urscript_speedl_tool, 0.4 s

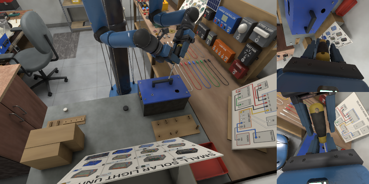R 182 430 569, 77 63 13, 54 -53 -66, 26. L 197 412 595, -34 57 -74, 54 -53 -66, 50. Base. Camera 726, -1 76 64, 100 1 0

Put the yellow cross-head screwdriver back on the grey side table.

speedl(in_tool([0.000, 0.000, 0.000, 0.00, 0.00, 0.00]), a=5) # right
rq_move(254) # right
speedl(in_tool([0.000, -0.002, -0.066, 0.00, 0.00, 0.00]), a=5) # left
rq_move(120) # left
set_base([0.000, 0.000, 0.000])
